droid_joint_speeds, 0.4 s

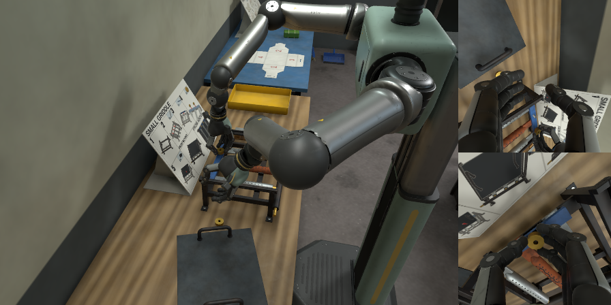R joints 95 4 -127 76 -56 13 -72, 571 -44 112, 0 -2 -100, -57 -82 1, 24, tips 0 -20 144, 23 12 144, 0 22 147, -23 10 144. L joints 97 59 -122 131 -47 -48 -44, 516 251 194, 62 0 -79, 78 -18 61, 36, tips 0 28 145, 23 -25 147, 0 -26 147, -23 -26 147. Torso joints 822. Base. Camera 286 985 933, 18 -76 -62, -97 -23 -1

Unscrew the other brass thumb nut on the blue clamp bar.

[0.01, 0.00, -0.03, 0.00, 0.04, 0.02, -2.07, 0.93, 0.000, 0.008, -0.002, 0.000, -0.007, 0.000, 0.000, -0.004, -0.002, 0.000, -0.003, 0.000, -0.01, -0.01, 0.00, -0.01, 0.01, -0.01, -0.01, 0.71, 0.000, 0.000, 0.000, 0.000, 0.000, 0.000, 0.000, 0.000, 0.000, 0.000, 0.000, 0.000, 0.005, 0.000, 0.000, 0.000]
